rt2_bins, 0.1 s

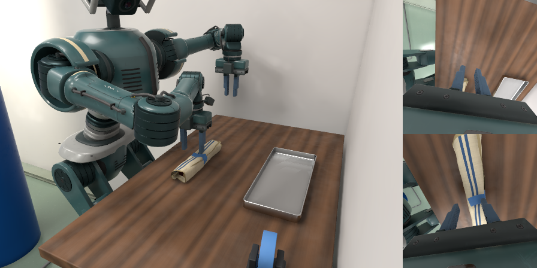R 279 20 59, 1 0 -100, 100 1 1, 50. L 302 282 176, 1 0 -100, 100 0 1, 23. Base. Camera 665 -711 460, -40 83 -39, 90 44 0

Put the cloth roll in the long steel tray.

0 132 129 129 128 128 128 112 128 128 128 128 128 128 203 128 128 128
